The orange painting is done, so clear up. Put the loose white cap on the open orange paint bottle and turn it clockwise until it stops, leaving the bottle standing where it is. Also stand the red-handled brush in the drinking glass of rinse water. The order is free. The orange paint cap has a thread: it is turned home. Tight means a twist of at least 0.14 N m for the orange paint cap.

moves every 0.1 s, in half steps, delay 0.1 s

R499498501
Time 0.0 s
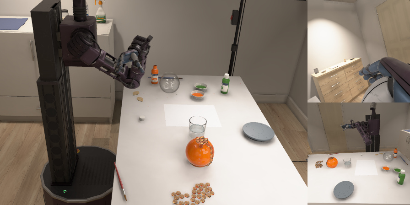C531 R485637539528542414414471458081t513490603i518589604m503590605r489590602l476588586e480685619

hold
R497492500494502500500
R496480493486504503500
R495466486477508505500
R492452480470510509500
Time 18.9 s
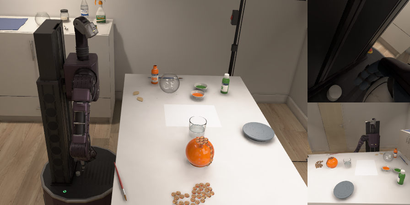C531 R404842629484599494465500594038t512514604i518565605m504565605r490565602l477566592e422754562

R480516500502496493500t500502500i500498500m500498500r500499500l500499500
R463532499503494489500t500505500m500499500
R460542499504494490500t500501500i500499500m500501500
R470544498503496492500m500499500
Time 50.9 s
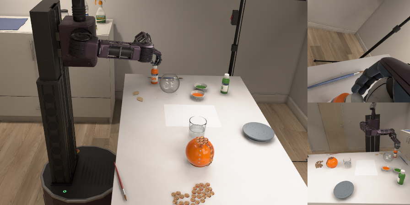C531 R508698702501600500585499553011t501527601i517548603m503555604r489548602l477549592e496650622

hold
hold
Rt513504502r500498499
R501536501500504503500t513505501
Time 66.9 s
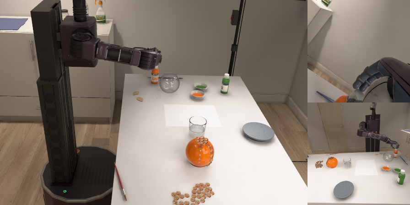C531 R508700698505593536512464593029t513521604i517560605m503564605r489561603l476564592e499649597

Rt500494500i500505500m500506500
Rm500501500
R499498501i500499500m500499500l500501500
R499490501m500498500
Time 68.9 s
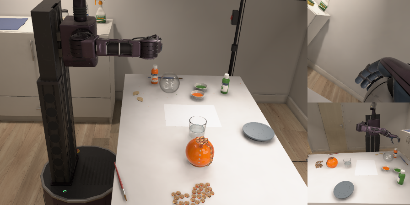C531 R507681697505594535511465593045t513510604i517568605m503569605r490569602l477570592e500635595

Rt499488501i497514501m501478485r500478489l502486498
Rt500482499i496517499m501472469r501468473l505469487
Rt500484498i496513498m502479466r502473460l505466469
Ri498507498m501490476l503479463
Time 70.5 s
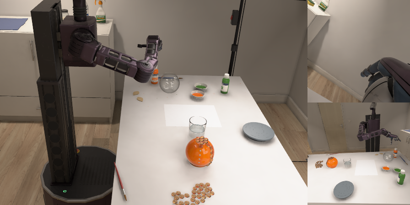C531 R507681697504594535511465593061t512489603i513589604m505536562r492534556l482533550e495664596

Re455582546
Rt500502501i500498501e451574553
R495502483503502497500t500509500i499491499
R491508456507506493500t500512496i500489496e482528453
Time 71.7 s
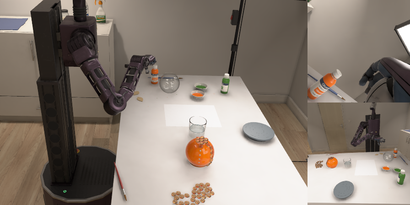C531 R502687659531583547520446582027t513508594i514559591m505536562r492534556l482533550e465693567

R480520391503518483500t501509497
R482520392502518484500t500503499
R483520394497518486500t500501500
R483518394495520486500t500502500
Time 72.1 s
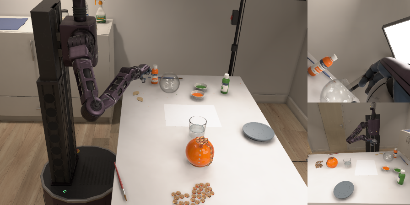C531 R498691636546577544523442578016t513518590i514557592m505536562r492534556l482533550e444687545

R482518395492520486500t501504500
R482520395489520489500t500502499i500497499r500500499e400430452
R483520397486522491500t500499500i500499500
R486520397483524494500t500501499i500498499
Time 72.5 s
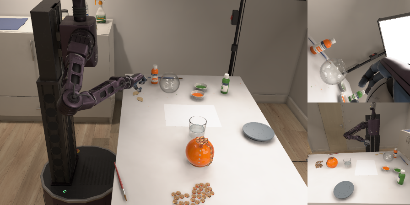C531 R494695614557575532529445578013t514521590i514556591m505536562r492534555l482533550e424672531

R487518395480524497500t501502500i500501500
R487518392479526501500
R486518394479526504500t500501501
R487518398479526507500e431468509
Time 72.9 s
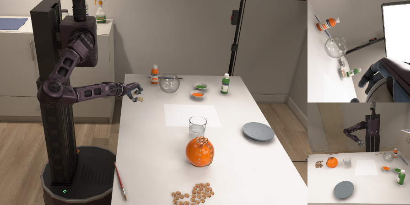C531 R491698592562577513541454579012t515522590i514556591m505536562r492534555l482533550e407660528

R490518398481526510500e425500523
R489518394483526514500e426520533
R486518394486524517500e437522533
R487518392488522520500e453524529
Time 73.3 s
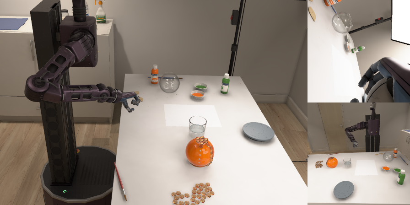C531 R488701571557582493556467576012t514522591i514557591m505536562r492534555l482533550e393657531

R489516391491524520500e466530528
R489516391494524520500e476538527
R489516391498522521500e491544523
R489516391503520523500e507550518
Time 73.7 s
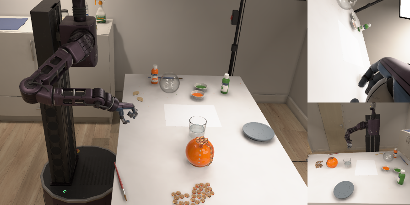C531 R485705548543588481571480567012t514522591i514557591m505536562r492534555l482533550e386662537

R489516391505520523500e520550514
R489518391507520521500e528534503
R489518391510520521500e534508486
R489516388512520521500e540486472
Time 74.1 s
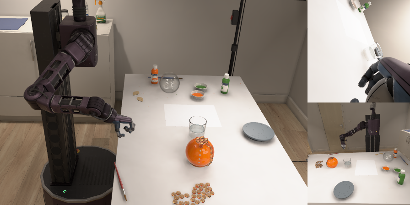C531 R482709526527594482581488557012t514522591i514557591m505536562r492534555l482533550e389672539

R489516388514520520500e546478467
R489518388515520519500e556474465
R490524395515518519500
R491532405517518517500e571468467
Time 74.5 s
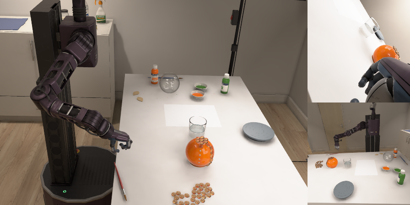C531 R479713503513599491589493544012t514522591i514557591m505536562r492534555l482533550e398668533

R493542421514518517500
R494548442510516513500
R496550465504514510500
R499546484501510507500
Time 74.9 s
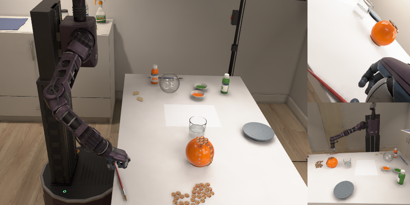C531 R477722489503600501594497534012t514522591i514557591m505536562r492534555l482533550e412664528

R499532496499508504500
R500516500
R499504501
hold
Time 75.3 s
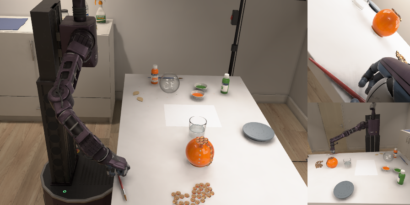C531 R477727487500600500595500530012t514522591i514557591m505536562r492534555l482533550e416667529

hold
hold
hold
R501496504
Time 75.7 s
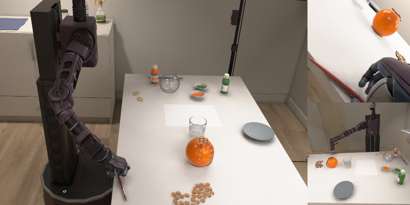C531 R477727487500600500595500530012t514522591i514557591m505536562r492534555l482533550e416667529

hold
hold
hold
R506502497500498500500
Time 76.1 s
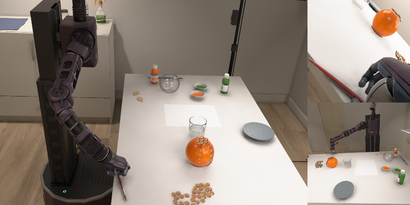C531 R477727487500600500595500530012t514522591i514557591m505536562r492534555l482533550e416666529

R511508489500494500500
R513512487500494500500
R507512493
R501508501
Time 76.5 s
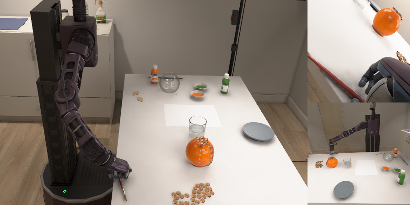C531 R479729485500600501595500533012t514522591i514557591m505536562r492534555l482533550e423667529

R499506504
Rt500505500i500496501
hold
Ri500495500
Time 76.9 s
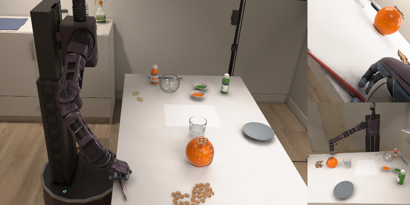C531 R479730485500600500594500533009t514524591i514555592m505536562r492534555l482533550e425668529

R500500503i501495500
Ri501495500
Rt500501500i500495500
R499500504t500502500i500495500
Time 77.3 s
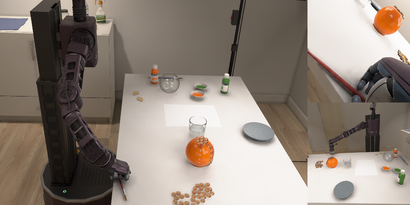C531 R479730485500600500595500533003t514527591i516549592m505536562r492534555l482533550e425668529

R499502504t500504500i500495500
Ri501495500
Rt500501499i500499499
Rt501503497i501497497m500500498r500500498l501500499
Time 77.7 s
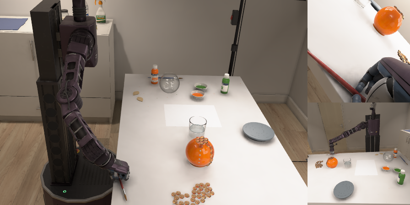C531 R479730485500600500595500533000t514529591i516545592m505536562r492534555l482533550e425668529

Rt501504497m500500497l501500498
Ri501496498r500500497
R500500503i500496499m500500497l500500498
hold
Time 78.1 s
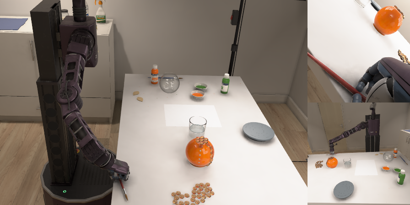C531 R479731485500600500595500533000t514529590i516545591m505536559r492534553l482533548e425668529

Rm500500497r500500498l500500498
hold
R500492503
R500476503501502499500m500501498r500501498l500501498
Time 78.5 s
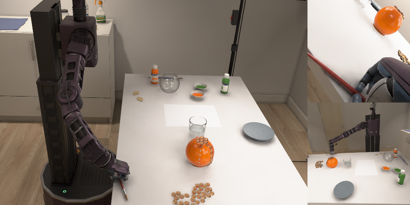C531 R479731485500600500595500533000t514529590i516544591m505536556r492534551l482533546e425668529

R500450503503506497500
R501424504506508494500
R513408516510512493500
R528404532516518490500
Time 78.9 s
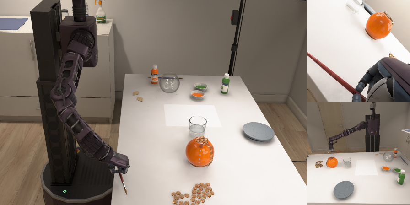C531 R479720485503600503596496529000t514529590i516544591m505537554r492535549l482534544e419664528

R547416549519522488500
R563436562521526485500
R574452570523528483500e483508505
R577460576524528482500e490508504
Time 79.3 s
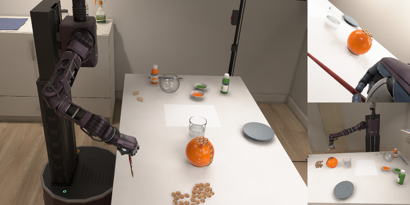C531 R490704495513598515598485511000t514529590i516544591m505537554r492535549l482534544e412662527

R578464577524528482500e494504503
R579466579524528482500
R581468578524528482500
R580468576523530481500
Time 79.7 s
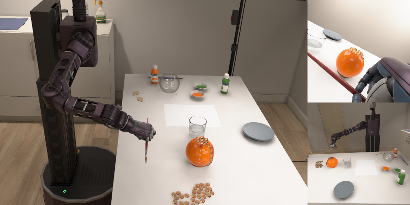C531 R506697511528592526596474489000t514529590i516544591m505537554r492535549l482534544e411662528

R580468576521530482500
R579468579523528483500
R578468580523528483500e544490494
R578468580524528482500e548538509
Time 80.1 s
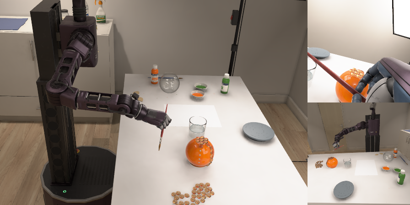C531 R523690526544583533588467465000t514529590i516544591m505537554r492535549l482534544e415657526

R579466579523528481500e559584529
R582466579523530481500
R582466579521530482500
R582468579521528482500
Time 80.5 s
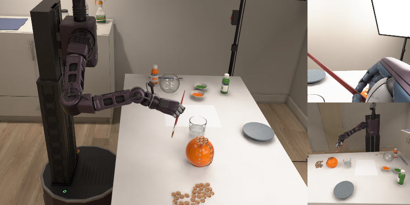C531 R539683542561571535574464443000t514529590i516544591m505537554r492535549l482534544e427671531

R582466582521528482500
R581466583523528483500
R577468579523528483500
R570474572520528483500
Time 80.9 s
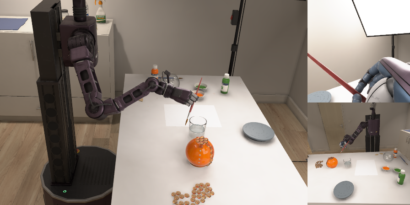C531 R556676557575558532557467424000t514529590i516544591m505537554r492535549l482534544e448690549

R554482559519526485500
R539490546516522487500
R525498529514518489500e526512558
R511506514511514492500
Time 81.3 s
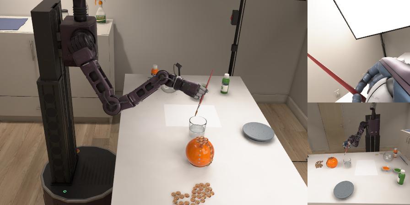C531 R567673568585547525540473413000t514529590i516544591m505537554r492535549l482534544e463696570

R503508506507508493500
R499504504503504497500t501504499i501496497r500501499
hold
hold
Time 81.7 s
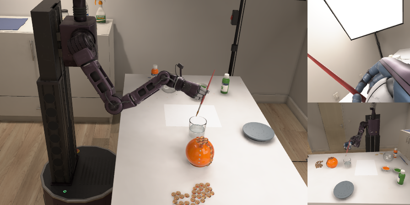C531 R568674569588542522534476409000t514529590i516544591m505537554r492535548l482534544e464698576

R499500501
R499512501
R499532501
R500552503
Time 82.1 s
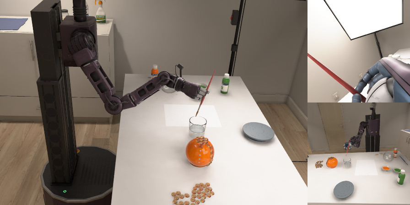C531 R568675569588542522534476409000t515529590i516544591m505537554r492536548l482534544e464698576

R500564503
R499566501
R499566501
R499562501
